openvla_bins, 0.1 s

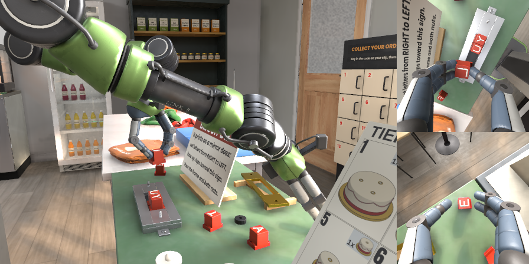R 241 147 573, 61 79 4, -21 21 -96, 41, tips 0 -30 145, 12 29 147, -12 29 147. L -104 46 720, 20 97 15, -83 25 -49, 21, tips 0 19 145, 12 -19 146, -12 -20 146. Base. Camera 328, -2 -98 -21

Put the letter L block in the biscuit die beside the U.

128 128 128 128 128 128 83 128 128 128 128 128 128 128 128 128 127 135 126 128 138 130 13 128 128 128 128 128 128 128 128 128 128 128 128
